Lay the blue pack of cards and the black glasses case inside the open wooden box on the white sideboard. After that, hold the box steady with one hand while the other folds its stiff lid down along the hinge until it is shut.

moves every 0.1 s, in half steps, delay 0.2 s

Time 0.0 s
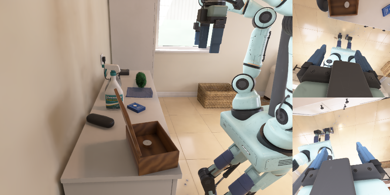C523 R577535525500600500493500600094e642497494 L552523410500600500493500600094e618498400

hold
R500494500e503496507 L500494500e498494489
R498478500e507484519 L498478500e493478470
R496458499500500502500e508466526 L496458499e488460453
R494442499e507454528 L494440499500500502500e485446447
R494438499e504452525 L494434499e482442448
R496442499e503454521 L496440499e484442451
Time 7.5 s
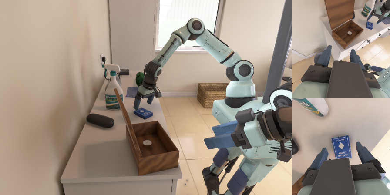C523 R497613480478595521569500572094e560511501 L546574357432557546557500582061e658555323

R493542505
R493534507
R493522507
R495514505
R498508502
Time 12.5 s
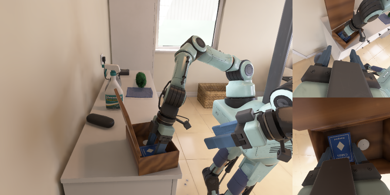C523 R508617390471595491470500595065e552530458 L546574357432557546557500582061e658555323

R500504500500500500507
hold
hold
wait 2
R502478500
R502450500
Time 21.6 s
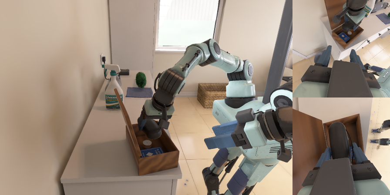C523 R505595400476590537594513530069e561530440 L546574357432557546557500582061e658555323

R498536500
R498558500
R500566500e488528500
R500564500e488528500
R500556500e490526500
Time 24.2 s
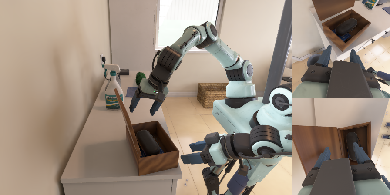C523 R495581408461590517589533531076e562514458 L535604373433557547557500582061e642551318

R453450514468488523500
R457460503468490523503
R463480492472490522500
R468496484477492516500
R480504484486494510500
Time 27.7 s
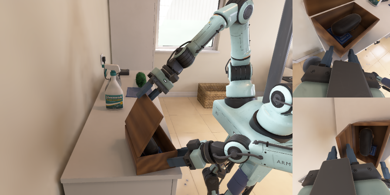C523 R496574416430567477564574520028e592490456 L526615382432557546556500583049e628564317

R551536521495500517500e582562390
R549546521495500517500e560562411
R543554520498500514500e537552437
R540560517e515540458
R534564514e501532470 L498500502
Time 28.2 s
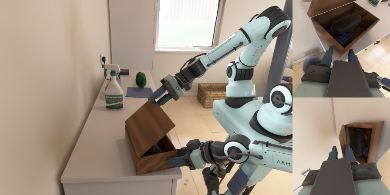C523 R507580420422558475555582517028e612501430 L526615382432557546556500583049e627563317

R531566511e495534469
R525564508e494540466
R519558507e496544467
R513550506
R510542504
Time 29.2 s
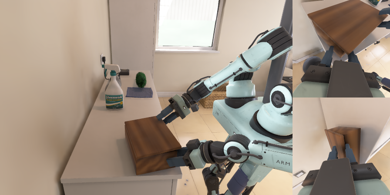C523 R516602423421556475553583517028e612517416 L525615382432557546556500583049e627563317

hold
R500504500
R500502500
R500504500
hold
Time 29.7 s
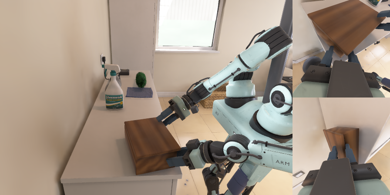C523 R516603423421556475553583517028e610517417 L525615382432557546557500583049e627564317

R500504500
R500504500
R500506500
R500506500
R500508500
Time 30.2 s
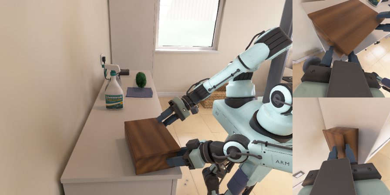C523 R516604423421556475553583517028e609517416 L525615382432557546556500583049e627564317

R500512500
hold
R500506500
hold
hold
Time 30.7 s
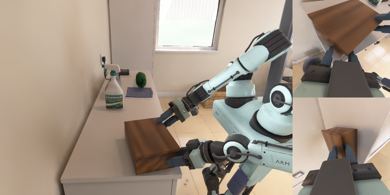C523 R516606423421556475553583517029e609519415 L525615382432557546556500583049e627564317

R513494504 L507494495500500500526
R525486508 L514488492
R525484508e511466520 L514488492
Re489460529
Re470458535
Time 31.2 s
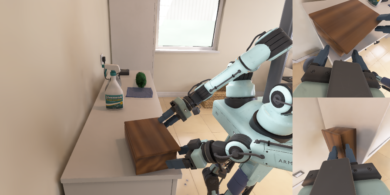C523 R518605424421556475553583517028e610518416 L527614381432557546556500583075e628562317

R502496502500500500507e465458539 L503498496500500500517
R519478507e493450539 L521478483
R538458513e522438548 L544456469
R539460511e520440552 L544454471
Re493452552 L527474482
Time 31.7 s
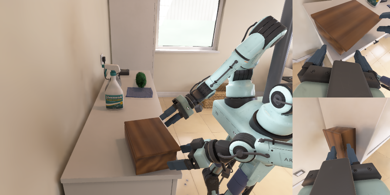C523 R521602425421556475553583517035e607509423 L529612379432557546556500583092e630559317

R506494501e470466548
R498496500500502500536e466468547 L498496498
R506462501e500452561 L510468490
R517424505500500500540e536434583 L528432480
R523406506498500500529e554428601 L536416478
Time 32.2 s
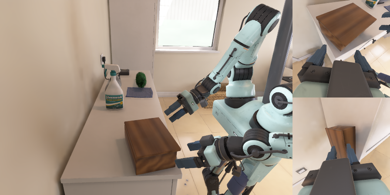C523 R525597426421556475553583517050e606499434 L534607376432557546556500583092e636547318

R521416508e551442594 L533422483
R511450504e532466562 L518450489
R504476501e518486527
Re505496507
hold
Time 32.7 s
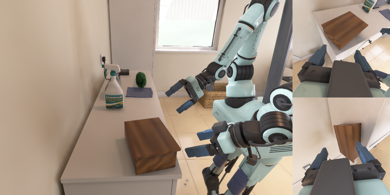C523 R529581427421556475554583516094e614486452 L540592372432557546556500583092e648544321

R500500500
hold
L500500500
R500500500
hold
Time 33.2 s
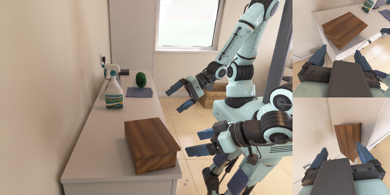C523 R529581427421556475553583516094e614486453 L540592372432557546556500583092e649544321

hold
hold
hold
hold
hold
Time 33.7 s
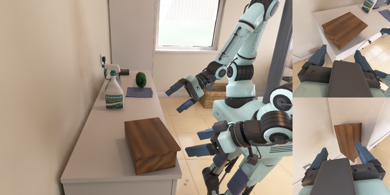C523 R529581427421556475553583516094e614486453 L540592372432557546556500583092e649544321

done
